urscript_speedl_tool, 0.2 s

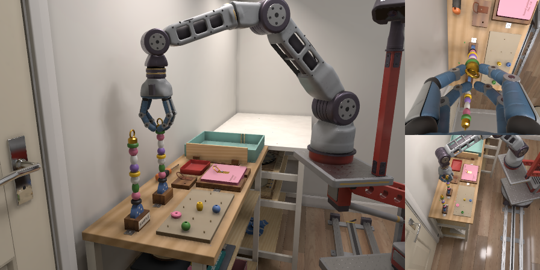R -139 209 971, 0 100 0, 98 0 -18, 19, tips 18 -17 146, 18 18 146, -18 9 143, -18 -8 143. Base. Camera 1243, 0 24 97, 100 1 0

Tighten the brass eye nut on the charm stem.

speedl(in_tool([0.007, -0.031, 0.002, 0.00, 0.00, 1.73]), a=5)
rq_move(247)
set_thumb([0.000, 0.000, 0.000])
set_index([0.000, 0.000, 0.000])
set_middle([0.000, 0.006, 0.001])
set_ring([0.000, 0.000, 0.000])
set_base([0.000, 0.000, 0.00])
